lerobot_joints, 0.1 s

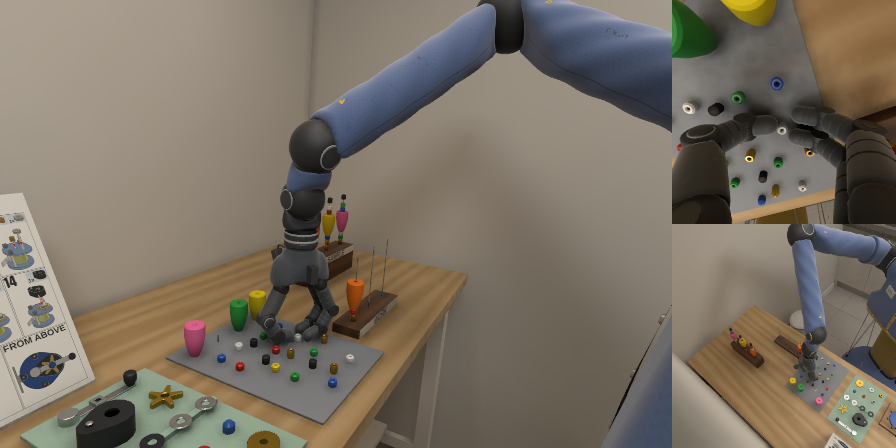R joints 118 5 -127 105 -50 18 -86, 688 88 2, -1 0 -100, 6 -100 0, 14, tips 0 -19 158, 15 17 160, -15 17 160. Torso joints 626. Base. Camera 44 453 393, 81 -55 -22, -54 -84 7
{"j1.pos": 117.6, "j2.pos": 4.7, "j3.pos": -127.4, "j4.pos": 105.3, "j5.pos": -50.3, "j6.pos": 18.4, "j7.pos": -85.7, "grip.pos": 9, "thumb_x.pos": 0.0, "thumb_y.pos": -19.2, "thumb_z.pos": 158.3, "index_x.pos": 15.2, "index_y.pos": 17.0, "index_z.pos": 159.6, "middle_x.pos": -15.2, "middle_y.pos": 16.7, "middle_z.pos": 159.6, "t1.pos": 626.4, "forward.pos": 0.0, "left.pos": 0.0, "turn_left.pos": 0.0}

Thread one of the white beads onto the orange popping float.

{"j1.pos": 117.6, "j2.pos": 4.7, "j3.pos": -127.5, "j4.pos": 105.3, "j5.pos": -50.3, "j6.pos": 18.3, "j7.pos": -85.7, "grip.pos": 8, "thumb_x.pos": 0.0, "thumb_y.pos": -18.2, "thumb_z.pos": 158.3, "index_x.pos": 15.2, "index_y.pos": 16.9, "index_z.pos": 159.3, "middle_x.pos": -15.2, "middle_y.pos": 17.1, "middle_z.pos": 159.9, "t1.pos": 626.4, "forward.pos": 0.0, "left.pos": 0.1, "turn_left.pos": 0.0}
